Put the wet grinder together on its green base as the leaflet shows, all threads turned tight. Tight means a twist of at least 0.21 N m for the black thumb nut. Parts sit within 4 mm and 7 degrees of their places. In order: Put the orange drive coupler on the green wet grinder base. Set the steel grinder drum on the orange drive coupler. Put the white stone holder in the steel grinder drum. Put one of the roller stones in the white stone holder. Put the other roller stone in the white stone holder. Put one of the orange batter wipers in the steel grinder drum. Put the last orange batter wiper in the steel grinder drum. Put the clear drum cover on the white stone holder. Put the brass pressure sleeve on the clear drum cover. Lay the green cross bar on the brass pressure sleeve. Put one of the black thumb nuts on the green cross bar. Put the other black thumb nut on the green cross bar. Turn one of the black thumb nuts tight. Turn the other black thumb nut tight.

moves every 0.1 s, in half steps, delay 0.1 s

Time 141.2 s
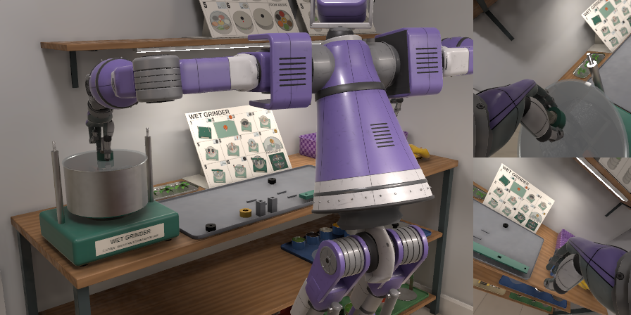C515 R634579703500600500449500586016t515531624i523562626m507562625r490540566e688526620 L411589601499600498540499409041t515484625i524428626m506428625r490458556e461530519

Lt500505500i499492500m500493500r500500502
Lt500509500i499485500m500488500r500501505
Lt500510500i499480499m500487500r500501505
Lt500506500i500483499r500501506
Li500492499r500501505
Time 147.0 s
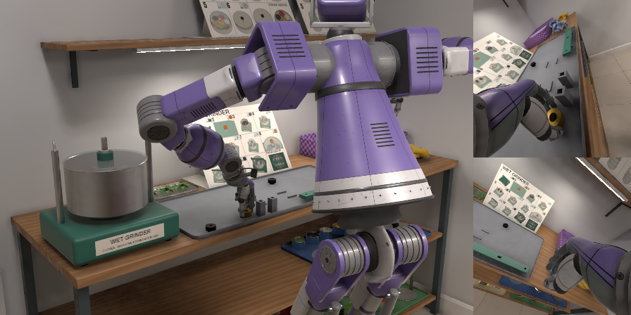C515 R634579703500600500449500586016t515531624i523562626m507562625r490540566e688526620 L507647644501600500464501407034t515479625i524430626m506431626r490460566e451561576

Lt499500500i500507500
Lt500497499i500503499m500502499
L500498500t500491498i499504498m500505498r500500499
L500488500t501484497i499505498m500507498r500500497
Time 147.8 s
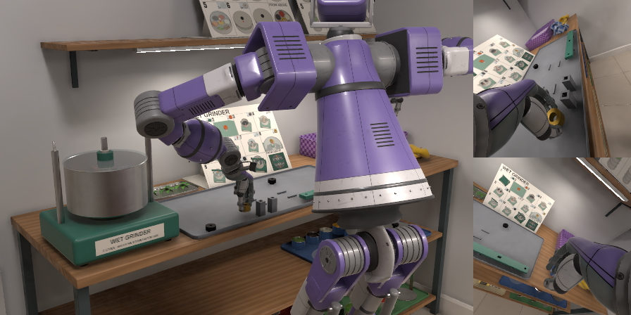C515 R634579703500600500449500586016t515531624i523562626m507562625r490540566e688526620 L505639643501600500464501407031t515478624i524432625m506432625r490460562e448555573

L437422473498500500500t501487497i499508498m500507497r500500497
L428418468t501486497r500499497
L426416466
L423416465r500499498
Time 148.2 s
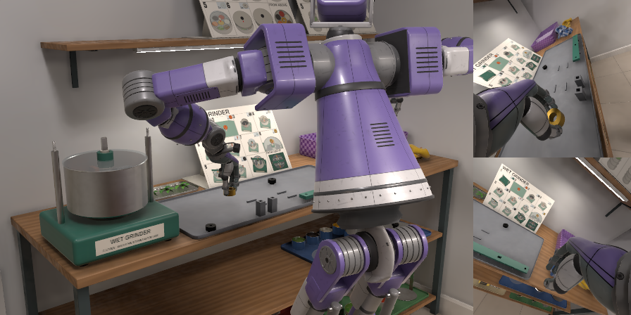C515 R634579703500600500449500586016t515531624i523562626m507562625r490540566e688526620 L491623636500600500464500407030t515478624i524432625m506432625r490459558e445540558

L425418464t502485497r500499498
L427418462
L429420464
L429418462r500499499e529482422
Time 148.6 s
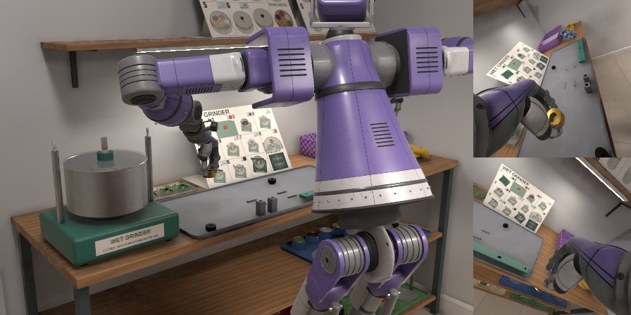C515 R634579703500600500449500586016t515531624i523562626m507562625r490540566e688526620 L476606629501600500464500407030t516478624i524432625m506433625r490458556e449532540

L429418460
L429418458
L426418456
L426418456498500500500
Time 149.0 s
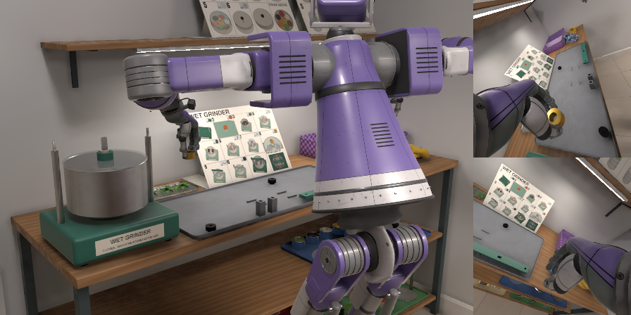C515 R634579703500600500449500586016t515531624i523562626m507562625r490540566e688526620 L462590620501600500464500407030t516478624i524432625m506433625r490457556e456530526

L426420456
L423422457e514508480
L418428455
L410434456
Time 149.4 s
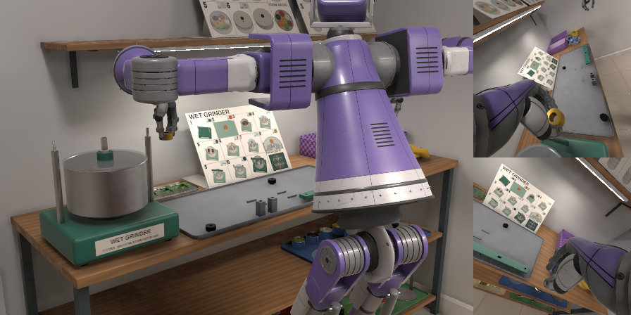C515 R634579703500600500449500586016t515531624i523562626m507562625r490540566e688526620 L445572610501600500463500407030t516478624i524432625m506433625r490457556e460530521

L405444459
L399458465
L396470472
L393482476
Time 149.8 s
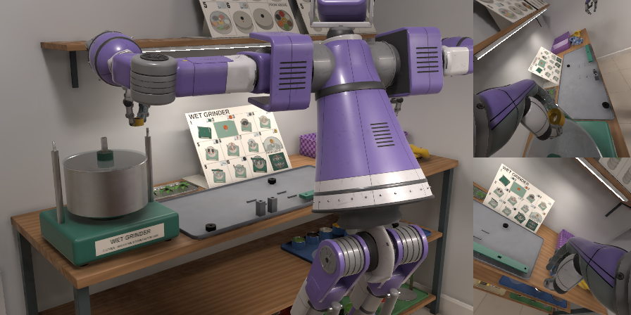C515 R634579703500600500449500586016t515531624i523562626m507562625r490540566e688526620 L427565604501600500463501407030t516478624i524432625m506433625r490457556e457530525

L401490483
L426498490
L453500495
L478500499
